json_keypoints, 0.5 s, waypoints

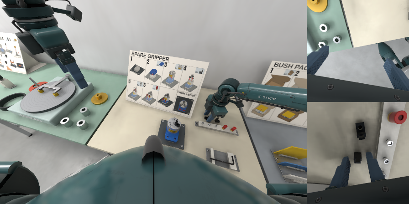R 426 -300 872, 0 0 -100, -100 2 0, 32. L 370 239 1174, 0 2 -100, -65 -76 -1, 110. Base. Head 0 48. Camera 108 0 1347, 67 0 -74, 0 -100 0
{"right": {"points": [425.8, -300.8, 991.7, 452.6, -300.8, 871.9, 400.1, -299.8, 871.6]}, "left": {"points": [370.8, 237.1, 1294.1, 328.0, 189.8, 1173.4, 412.6, 288.5, 1174.8]}, "base": [0.0, 0.0, 0.000], "head": [0.002, 0.838]}

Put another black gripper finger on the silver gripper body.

{"right": {"points": [425.4, -300.4, 987.2, 436.5, -300.0, 867.3, 416.1, -299.9, 867.1]}, "left": {"points": [370.5, 236.5, 1294.3, 327.7, 189.2, 1173.7, 412.3, 287.9, 1175.0]}, "base": [-0.4, -0.6, -0.001], "head": [0.003, 0.838]}
